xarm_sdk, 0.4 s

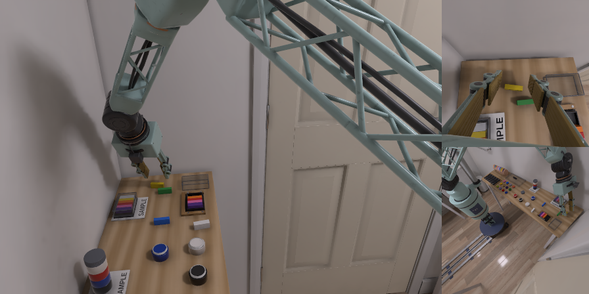R 899 531 65, 52 -11 -85, -20 -98 1, 62. Camera -65 392 618, 89 -8 -44, -11 -99 -3
arm.set_servo_cartesian([898.7, 530.7, 64.7, 179.5, -31.9, -11.3])
arm.set_gripper_position(302)

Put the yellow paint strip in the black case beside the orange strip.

arm.set_servo_cartesian([898.7, 531.2, 55.6, 179.8, -32.2, -11.3])
